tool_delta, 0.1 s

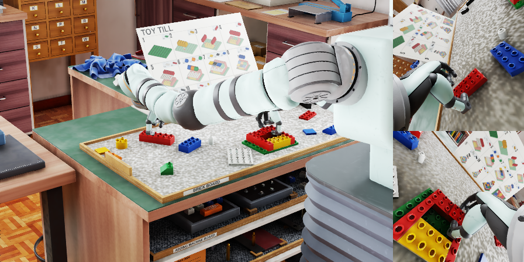R 212 698 1724, 0 100 0, -59 0 81, 17, tips 14 19 91, 14 58 92, 5 38 53. L -104 688 1699, 0 100 0, -35 0 -94, 29, tips 13 -11 91, 13 -69 91, 5 -36 62. Camera 723, 0 37 93, 100 -1 0

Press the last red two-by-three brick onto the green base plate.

R500500503500500500485t500505498i501493497m500500500 L500500500500500500500t500500500i500500500m500500500
